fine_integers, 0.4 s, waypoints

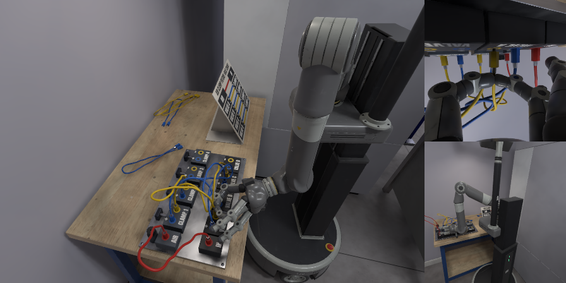R 458 374 96, 91 22 -35, -19 97 11, 0, tips 0 -13 160, 30 94 176, 0 7 162, -30 94 177. Base. Camera 430 793 747, 6 -76 -65, -100 -6 -2
45754,37356,9611,-1156,19278,2376,0,0,-1277,16035,3035,9447,17644,0,696,16168,-3034,9426,17656,0,0,0

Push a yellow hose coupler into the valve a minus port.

45556,37525,8290,-1214,19366,2380,36,0,718,14536,3034,9350,17650,0,-2202,13870,-3034,9330,17620,1,0,0
